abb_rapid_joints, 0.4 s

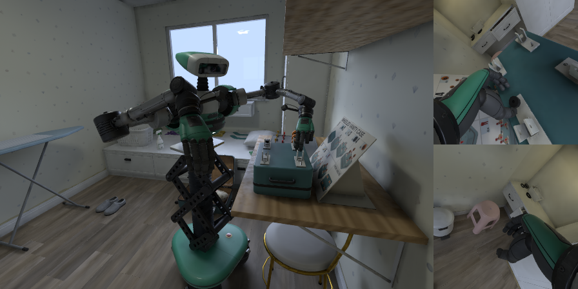R joints 134 98 -107 115 -114 87 -131, 422 -489 1117, 1 1 -100, 82 -57 0, 42, tips 15 18 125, 21 75 125, 4 76 125, -12 76 122, -28 78 109. L joints 109 44 -109 90 126 -52 -43, 521 90 1015, -1 -1 -100, -23 97 -1, 51, tips 16 -9 125, 24 -75 126, 6 -75 125, -10 -40 66, -21 -39 59. Torso joints 283. Base. Camera 753 -881 1336, -56 77 -30, 81 58 -4
T_ROB_R: MoveAbsJ [133.6,98.2,-107.0,115.3,-114.1,87.3,-131.2], vmax, fine, tool0;
T_ROB_R: g_MoveTo 42.0;
T_ROB_R: Set_thumb [15.0,18.3,124.5];
T_ROB_R: Set_index [21.0,74.8,124.8];
T_ROB_R: Set_middle [4.1,75.8,125.0];
T_ROB_R: Set_ring [-12.4,76.3,121.8];
T_ROB_R: Set_little [-27.6,77.8,109.1];
T_ROB_L: MoveAbsJ [109.4,43.7,-108.6,90.4,125.6,-51.8,-42.7], vmax, fine, tool0;
T_ROB_L: g_MoveTo 50.6;
T_ROB_L: Set_thumb [16.1,-9.5,124.9];
T_ROB_L: Set_index [24.2,-74.9,125.6];
T_ROB_L: Set_middle [6.4,-75.2,124.9];
T_ROB_L: Set_ring [-9.7,-40.5,65.7];
T_ROB_L: Set_little [-21.5,-39.2,59.2];
Set_torso [282.7];
Set_base [0.0,0.0,0.0];

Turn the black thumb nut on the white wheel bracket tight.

T_ROB_R: MoveAbsJ [133.7,98.3,-106.9,115.4,-114.1,87.5,-131.2], vmax, fine, tool0;
T_ROB_R: g_MoveTo 42.1;
T_ROB_R: Set_thumb [15.0,18.7,123.8];
T_ROB_R: Set_index [21.0,75.0,124.8];
T_ROB_R: Set_middle [4.1,75.9,125.0];
T_ROB_R: Set_ring [-12.5,76.5,121.7];
T_ROB_R: Set_little [-27.5,77.6,109.1];
T_ROB_L: MoveAbsJ [109.2,41.2,-108.2,91.1,124.2,-50.2,-39.5], vmax, fine, tool0;
T_ROB_L: g_MoveTo 40.9;
T_ROB_L: Set_thumb [11.3,-19.6,124.2];
T_ROB_L: Set_middle [6.4,-75.3,124.9];
T_ROB_L: Set_ring [-9.7,-40.6,65.8];
T_ROB_L: Set_little [-21.4,-38.9,59.4];
Set_base [0.1,-0.2,0.0];
